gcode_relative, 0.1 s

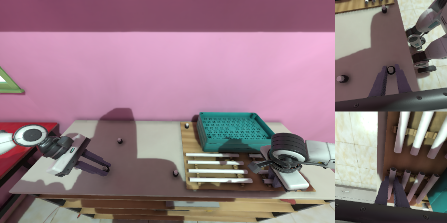R 321 -423 26, -1 -42 -91, 100 -2 0, 13. L 359 259 41, -1 -54 -84, -100 1 0, 23. Base. Head 0 40. Camera 155 0 521, 77 0 -64, 0 -100 0

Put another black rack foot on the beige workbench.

T1 G91 G1 X0.0 Y0.0 Z0.0 A0.0 B0.0 C0.0 S0.0
T2 G91 G1 X-0.3 Y0.3 Z-5.6 A0.0 B0.0 C0.0 S0.2
